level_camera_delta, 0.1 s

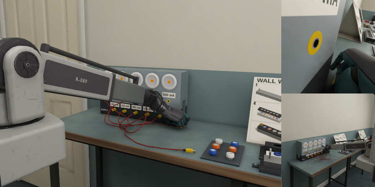R 198 376 1174, 27 86 43, 93 -11 -35, 31, tips 14 13 109, 15 82 110, 6 36 86, -8 31 78, -18 32 71. Base. Camera 1205, 0 18 98, 100 -1 0

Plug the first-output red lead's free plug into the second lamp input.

R496502491500504500501t502500500i500500500m500500500r500500500l500500500 B500500500
